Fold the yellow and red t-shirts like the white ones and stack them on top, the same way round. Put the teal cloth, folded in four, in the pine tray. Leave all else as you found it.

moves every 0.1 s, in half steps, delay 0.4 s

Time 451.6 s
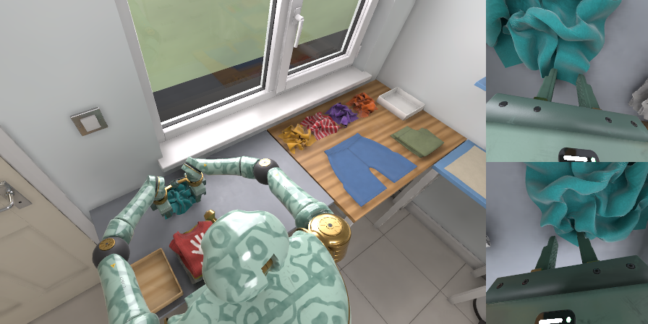C552 R459761398495600498444498583035e529685381 L430761379503600504555502417035e418685308

R502492507505468507500
R500494506505466507497
R500498506503466506500
R499500507500464506497
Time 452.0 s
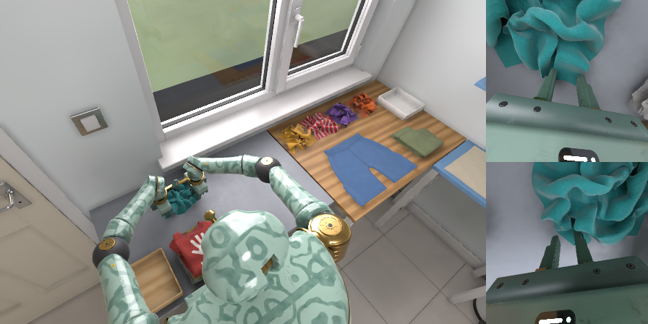C552 R459760399492600499431495573025e531684383 L430761379503600504555502417035e418685308

R497504506500466506500
R497504506500466506500
R497504503500470506500
R499504501500476506500
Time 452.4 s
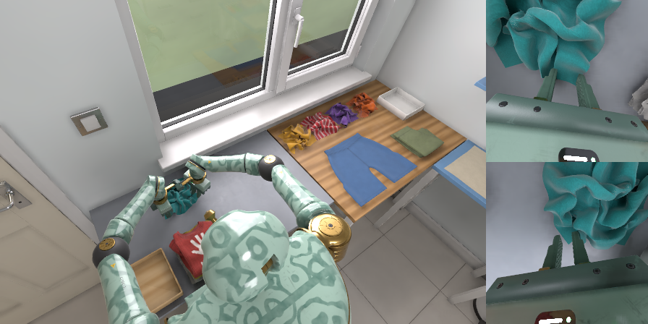C552 R459759401488599499416490554018e533684384 L430761379503600504555502417035e418685308

R500504500500486503500
R500504500501494501497
R499504499
hold
